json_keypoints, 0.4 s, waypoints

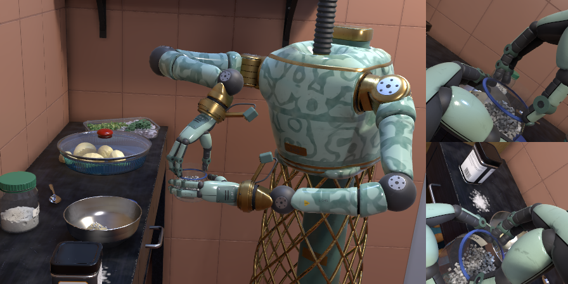R 390 -96 164, 1 0 -100, 96 -26 0, 51, tips 13 7 105, 18 71 105, 4 70 105. L 386 -96 135, -23 -97 -12, -97 24 -4, 81, tips 13 10 103, 17 -89 104, 3 -89 105. Camera 1154 561 559, -74 -59 -31, -63 77 6
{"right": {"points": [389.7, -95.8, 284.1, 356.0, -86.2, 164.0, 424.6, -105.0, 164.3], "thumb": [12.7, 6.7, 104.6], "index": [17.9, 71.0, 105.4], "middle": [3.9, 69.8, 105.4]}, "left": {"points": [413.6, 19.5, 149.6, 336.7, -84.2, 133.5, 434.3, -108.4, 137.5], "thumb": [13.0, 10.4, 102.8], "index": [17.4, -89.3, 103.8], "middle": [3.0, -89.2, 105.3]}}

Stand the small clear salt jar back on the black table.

{"right": {"points": [389.2, -102.7, 284.9, 362.6, -95.2, 164.8, 417.0, -110.0, 165.1], "thumb": [13.6, 35.8, 99.6], "index": [17.0, 52.5, 102.7], "middle": [4.6, 58.5, 103.2]}, "left": {"points": [415.0, 25.9, 150.2, 338.1, -77.8, 134.1, 435.7, -102.0, 138.1], "thumb": [13.1, 10.5, 102.8], "index": [17.5, -89.4, 103.7], "middle": [3.0, -88.5, 105.3]}}
